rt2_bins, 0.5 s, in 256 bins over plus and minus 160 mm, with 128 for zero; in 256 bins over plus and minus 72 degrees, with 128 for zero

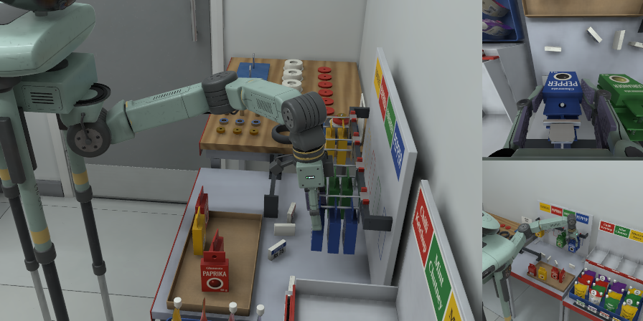R 816 -215 220, 17 -1 -98, 0 100 -1, 63. Base. Camera 767 -1146 918, -11 85 -52, 99 12 0

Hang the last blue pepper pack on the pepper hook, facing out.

0 129 128 126 129 128 128 98 128 128 128
